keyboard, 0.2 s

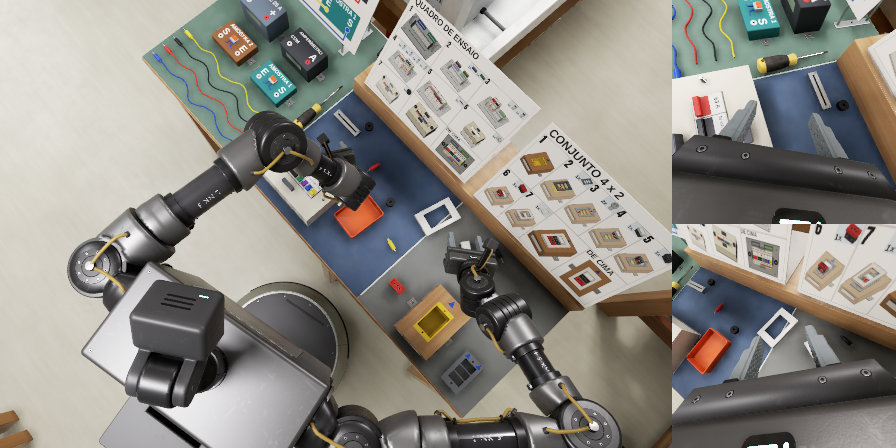R 320 1125 202, 11 71 70, 99 0 -15, 58. L -25 1207 474, -18 72 67, 97 2 23, 73. Base. Camera 2184, 0 98 21, 100 0 0

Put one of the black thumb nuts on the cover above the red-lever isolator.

L> d32 w27 k1 e12 x11
